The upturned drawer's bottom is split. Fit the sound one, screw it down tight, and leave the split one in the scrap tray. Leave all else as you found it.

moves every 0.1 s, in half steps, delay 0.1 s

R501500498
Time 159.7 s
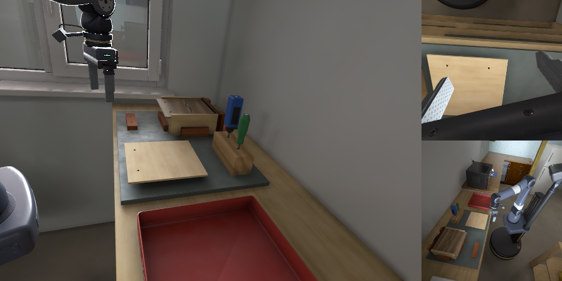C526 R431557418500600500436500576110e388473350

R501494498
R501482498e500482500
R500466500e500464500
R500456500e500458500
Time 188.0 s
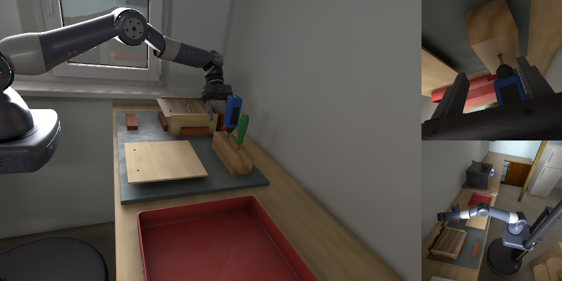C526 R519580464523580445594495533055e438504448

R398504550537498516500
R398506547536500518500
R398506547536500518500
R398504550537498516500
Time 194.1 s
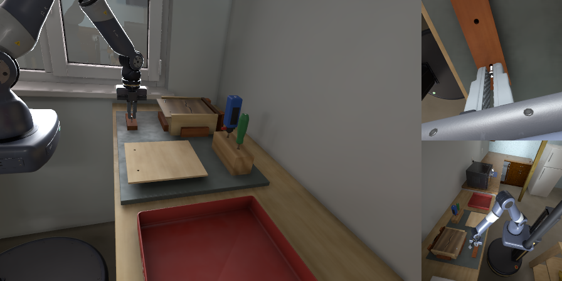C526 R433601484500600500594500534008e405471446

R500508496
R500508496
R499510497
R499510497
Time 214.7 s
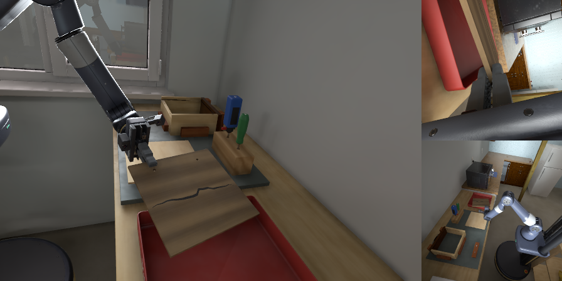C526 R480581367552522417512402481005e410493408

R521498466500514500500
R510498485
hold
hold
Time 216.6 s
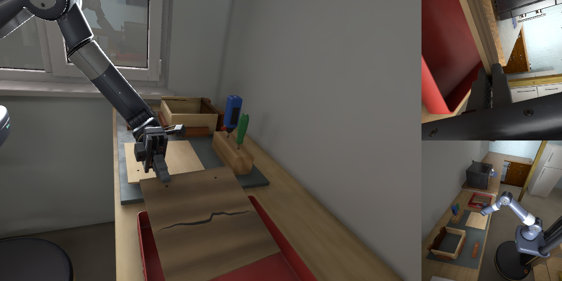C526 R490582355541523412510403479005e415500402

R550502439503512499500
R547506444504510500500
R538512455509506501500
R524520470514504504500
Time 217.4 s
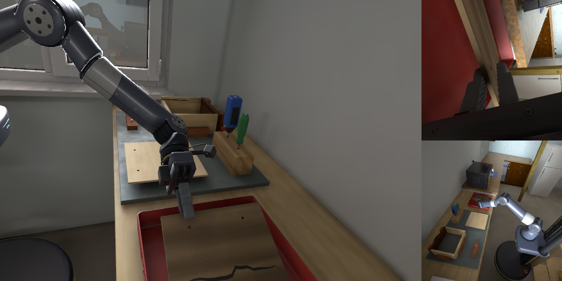C526 R502592341530546416516411457021e420510392

R493540512527500510510
R494538513527500510500
R494536513527500510500
R495536511530500509500
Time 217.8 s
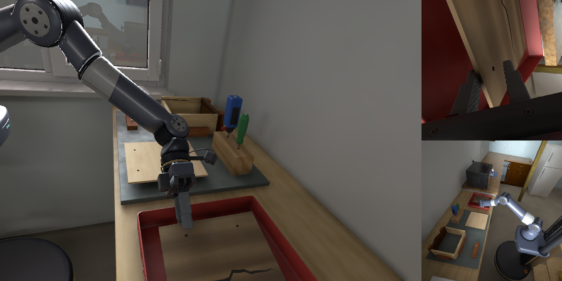C526 R500601344525564428522424439032e420510390

R495532508528500508500
R497522505519498507500
R497512505511498505500
R498504503506500501500
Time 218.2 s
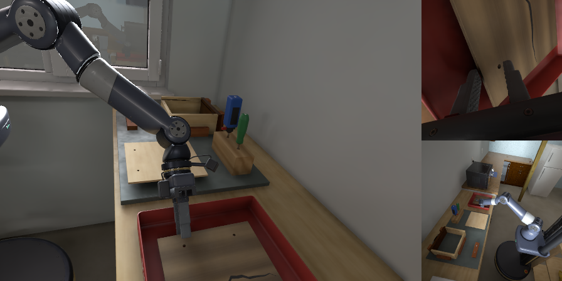C526 R500607346522576439526435428031e420511387

hold
hold
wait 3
R497500501
hold
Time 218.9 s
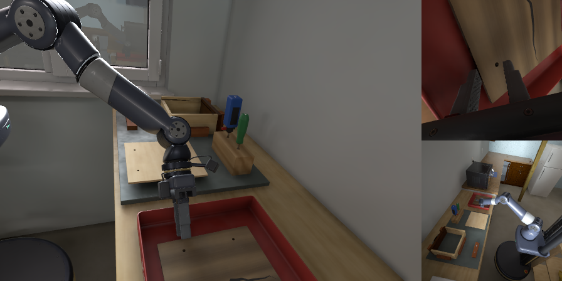C526 R500607346522577440526436428031e420511387

hold
hold
R496496502
R495494504
R494486510498500499500
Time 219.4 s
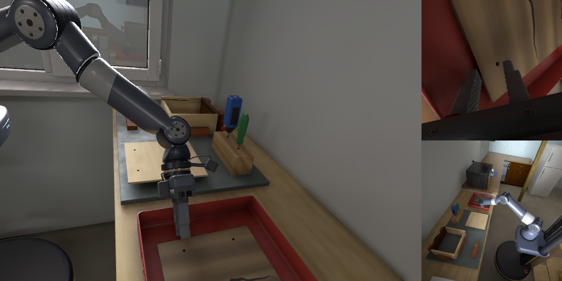C526 R500607346522577440526436428031e419511387

R493476515495500497500
R491458518490500496500
R490444520489498495494
R485440521485494493500
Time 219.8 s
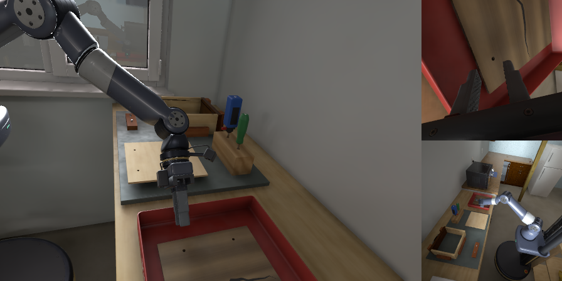C526 R498598350524572435524431432029e417504391

R479446522485486490500
R470462526487474487500
R460480529490464486500
R454494535491460487500
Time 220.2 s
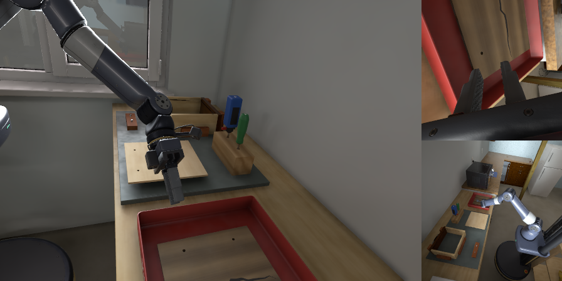C526 R492590356543562434529422445025e410491394

R451502538493456489500
R449504536493456489500
R448504534494456487500
R452504536494456487500
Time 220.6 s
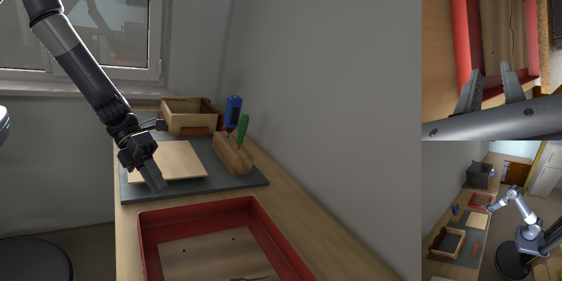C526 R482590364568554450537416461025e404483393

R451504538493456489500
R448504541494454487500
R447502543495452485500
R445502543492450486500
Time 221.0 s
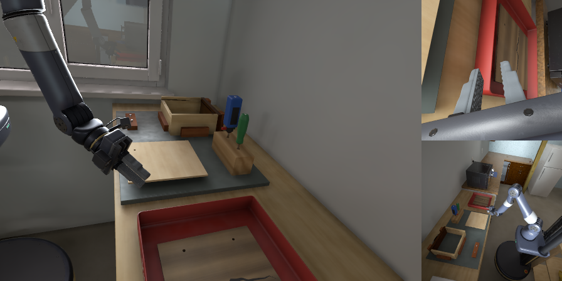C526 R470591373586544475540411478025e403482389

R445504543492448486500
R444504545493448484500
R441504546493450484500
R443504542492452486500
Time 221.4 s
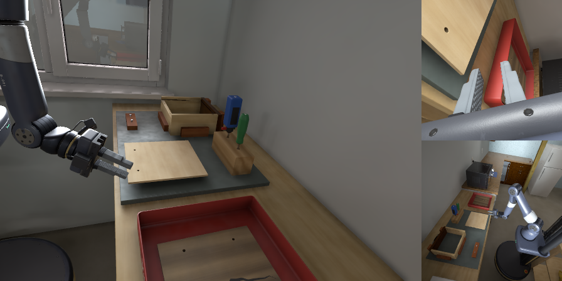C526 R457592384594535508535406497025e406488378

R449502536494458487500
R461500528496466488500
R474500519496476491500
R486500508498488496500
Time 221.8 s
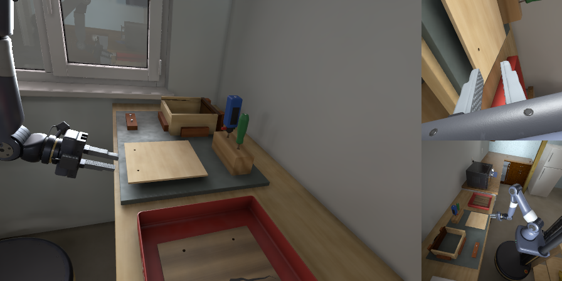C526 R448592391591528530527404508025e407493369

hold
R500500500499498497500
hold
R500498500500500500500
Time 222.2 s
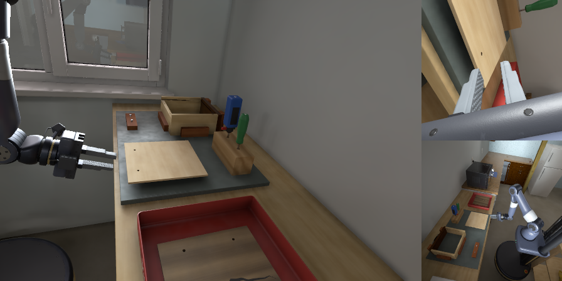C526 R448593391591527532526404509025e407493367

R502502501501500498500
R505510503504500490500
R510520506507500481500
R513532510510498473500
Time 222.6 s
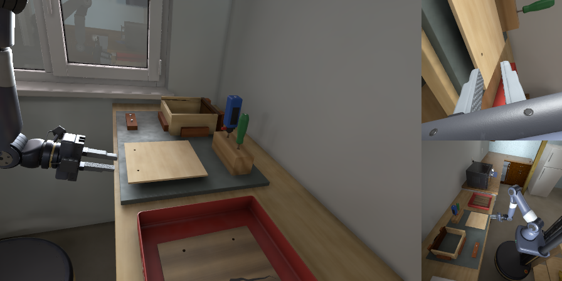C526 R449595392592520533519402506025e411501366

R515536514511498471492
R519530514510500476500
R527520514506500483500
R533512516504500490500
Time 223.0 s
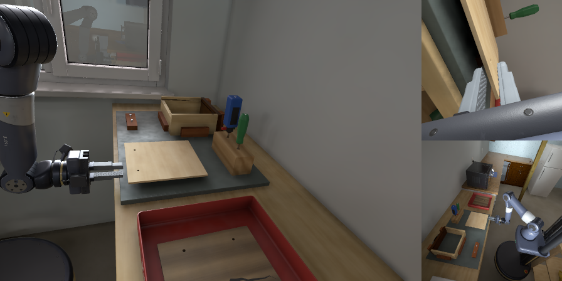C526 R454602395594501535501400500017e418519368

R532504513
R522500509
R511498505
R503498502
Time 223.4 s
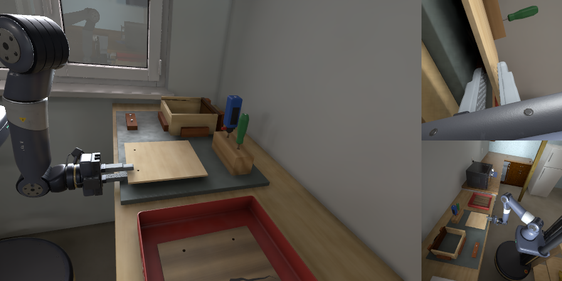C526 R459602397594499535500400499017e420520372

hold
hold
R498498499500500500482
hold
hold
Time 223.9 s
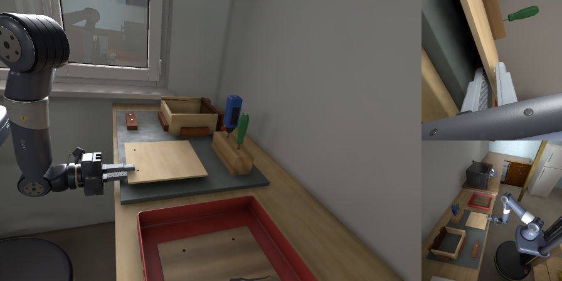C526 R460602397594499534500400499006e420520372

hold
hold
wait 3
R499492502
R498482503
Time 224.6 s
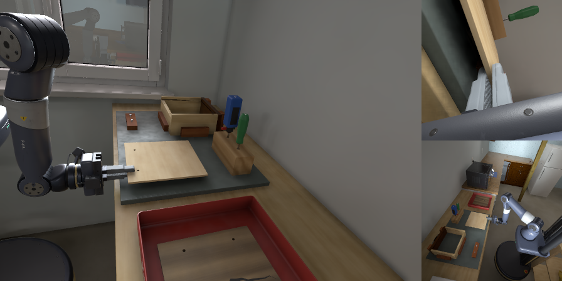C526 R460602397594500534500400499005e420519373

R501462513
R504444524
R507428542
R504424557502498497500
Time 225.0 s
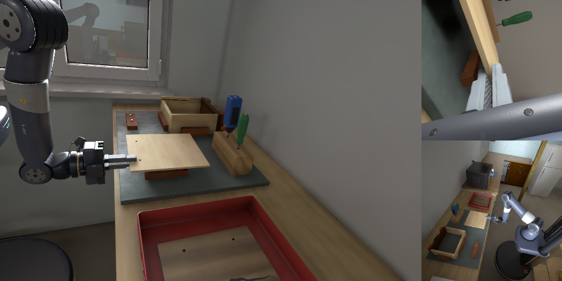C526 R461591402594500534501400500005e417507380

R494438570
R483458579504496498500
R473476592503494499500
R466490596503494499500
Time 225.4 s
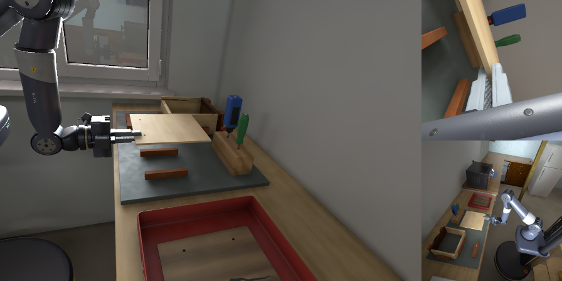C526 R458581420593500537501400499005e414498399

R458494597503494499500
R454498596503494499500
R449498593
R441498591501496498500
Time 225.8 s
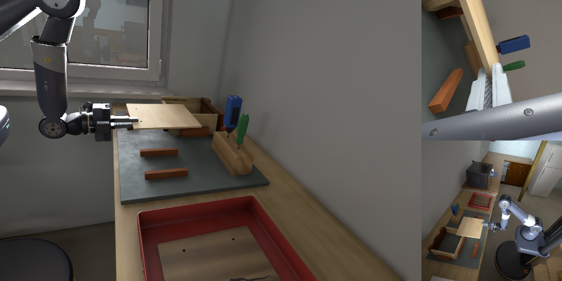C526 R449581441592500539501400498005e409498423

R435498585
R430500579
R422502572
R418504564
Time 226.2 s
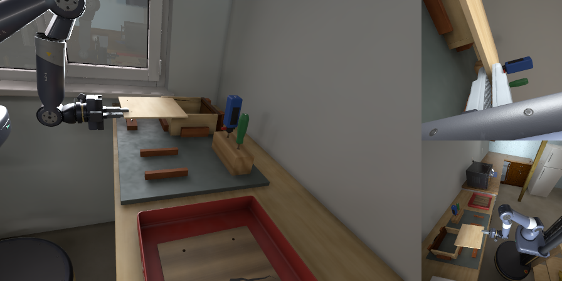C526 R434582459592500540500400499005e395499448

R427508553
R443512542
R469520523503500499500
R489526510
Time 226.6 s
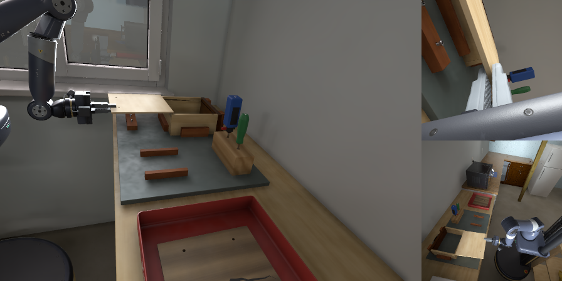C526 R422585469592500540500400499005e381504463

R500526500
R502522497
R504512493
R505504489
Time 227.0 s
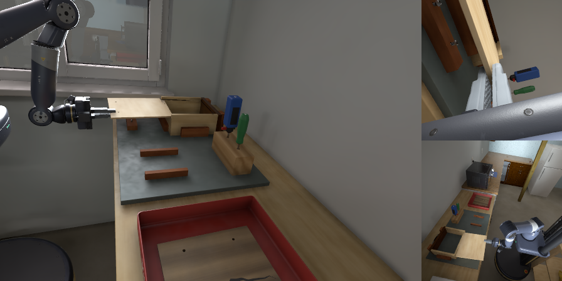C526 R422590469591499541499400498005e383510465

R507500485501502503500
R507500485501504503500
R504500490501504503500
R503500495501506503500
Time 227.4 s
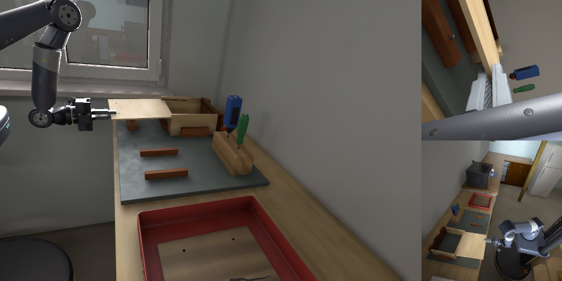C526 R423590467592499540500400498005e384510464

R503500495
hold
hold
R505500496
R507500500499504502500
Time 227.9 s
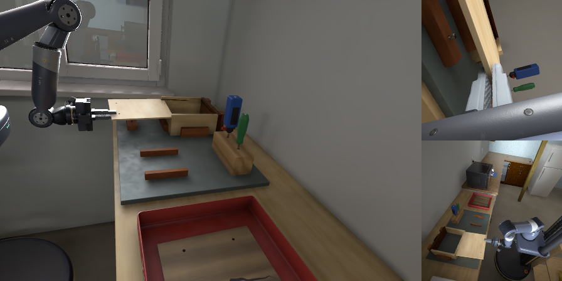C526 R423590467592499539500400499005e384510464

R509500501
R511500502
R513500501
R511498502499502502500
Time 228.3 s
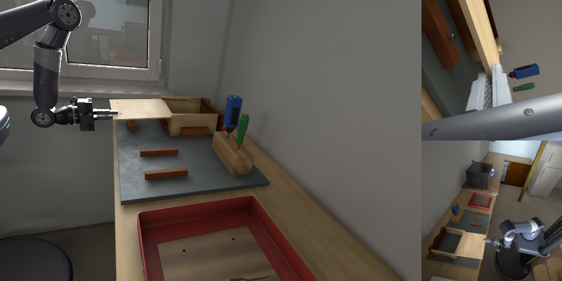C526 R425590468592499538500400499005e385509463

R508498503
R507498507
R506498509500500500500
R506498509499498502500
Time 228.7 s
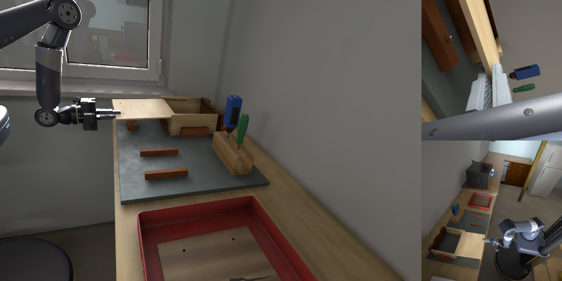C526 R427590469593499537500400499005e385508463

hold
R502498504
hold
hold
R506500506
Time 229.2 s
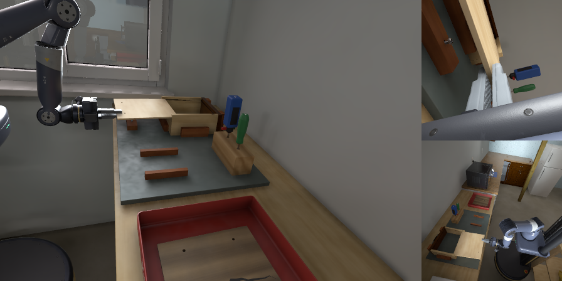C526 R427590470593500537500400499005e384507463

R513500510500498500500
R525498516500500500500
R535498519500502500500
R546498524
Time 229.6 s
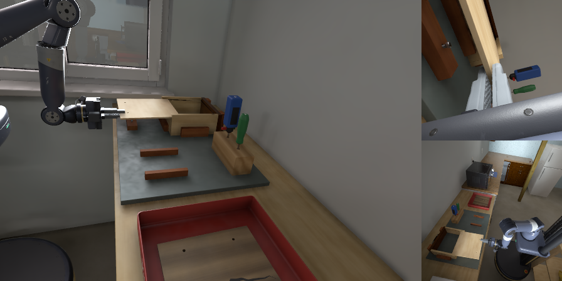C526 R431590472594500535500400499005e385507462

R559498527500500500500
R565498529
R572498528
R573498527
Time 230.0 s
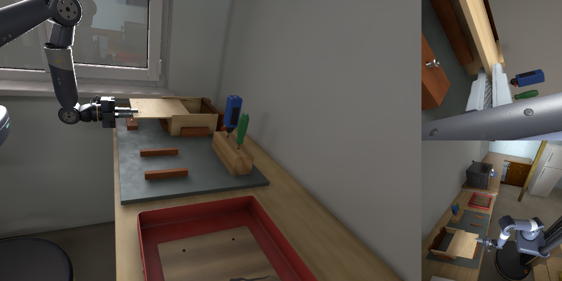C526 R445590478594500534500400499005e390505457

R575498528
R577498527
R572498524
R563498520
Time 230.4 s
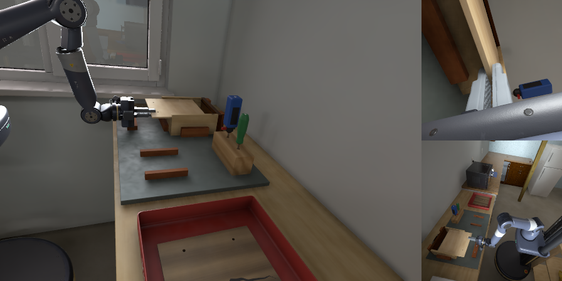C526 R461589484594500534500400500005e395507453

R552498516500500500500
R536498511
R521498504
R510498499
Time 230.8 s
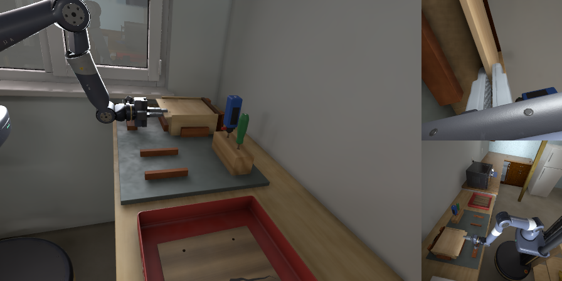C526 R469590488594500534500400500005e397508451

R506498499
hold
hold
R501498498
hold
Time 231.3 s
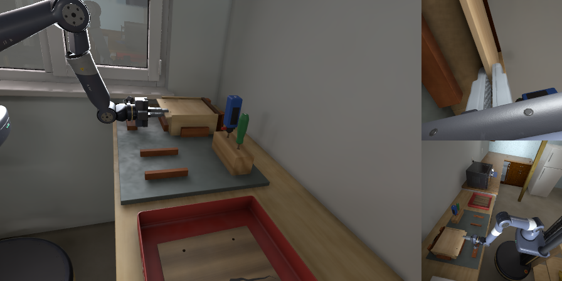C526 R469590488594500534500400499005e397508451

hold
hold
R499498497
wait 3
R499498497500500500513
hold
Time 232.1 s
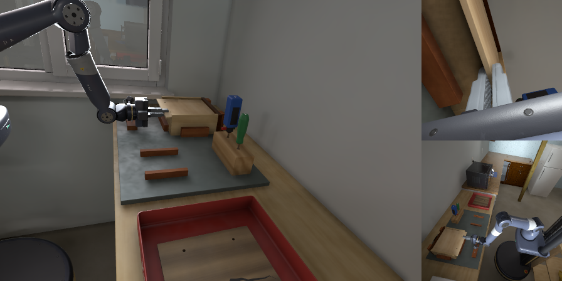C526 R469589488594500534500400499010e397508451

hold
hold
R497498498500500500505
R496498495
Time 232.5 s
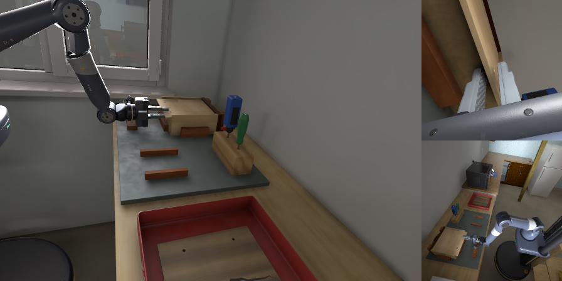C526 R469590487594500534500400500023e397508451

R491496492
R477490488498500503500
R465482488496500510500
R458470488493498519500
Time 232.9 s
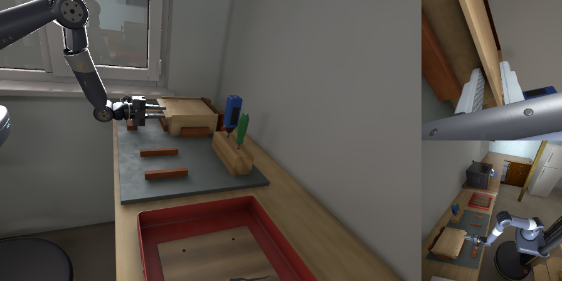C526 R465588486594504534504400501023e395503451

R456462491491496530500
R455468505493492538500
R450484523497488543500
R442510539500482545500
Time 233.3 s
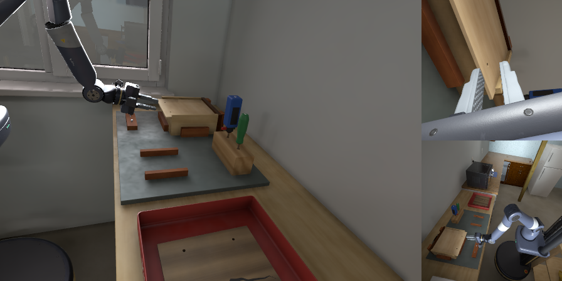C526 R455582488587530539530405507023e384484445

R438528546502480546500
R434536541499482547500
R428536535495484546500
R425534522490486546500
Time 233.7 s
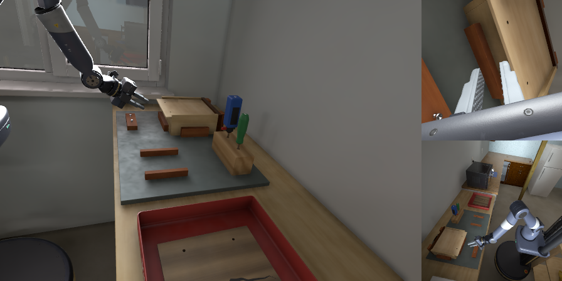C526 R440589497565558549560421513023e379478443

R424532509486490545500
R428526495482494540500
R429520489481494538500
R426514482478494538500
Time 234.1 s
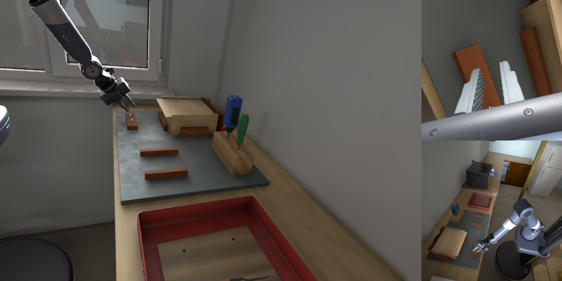C526 R424596498541580544580445525023e374474441

R418512470472496541500
R414504456466500540500
R419496449465502537500
R432490443464504532500
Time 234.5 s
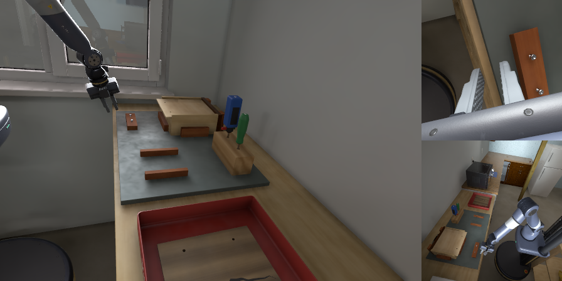C526 R406597490514596523591479534023e369470439

R446486443465504523500
R462486451472504515500
R477488465480504509500
R489492479488502504500
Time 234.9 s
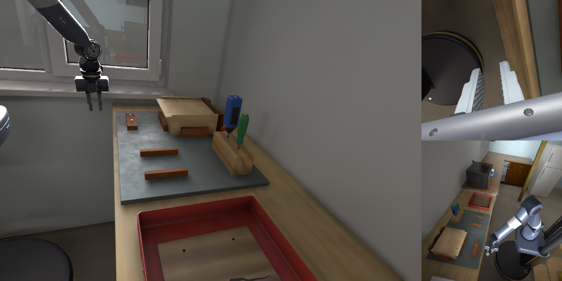C526 R397594480501600502594498534023e366468438

R496496491
hold
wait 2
R499500497
R502500497
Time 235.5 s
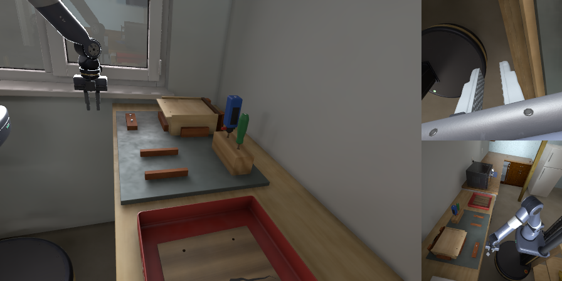C526 R396594479501600500594499534023e366467438

hold
hold
hold
B503499500
B514497500
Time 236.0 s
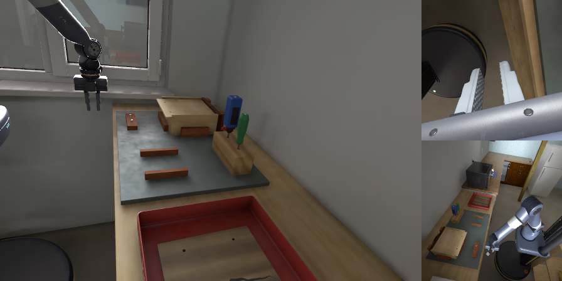C526 R397594479501600500594499534023e367468438

R501500498 B528494500
B542492501
B550490501
B552489501
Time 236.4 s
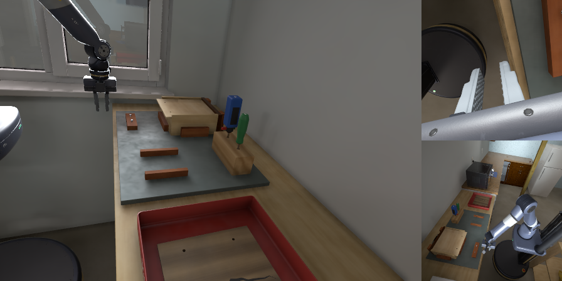C526 R411594481501600500594499534023e384468440

B549490501
B541492500
B530494500
B514497500
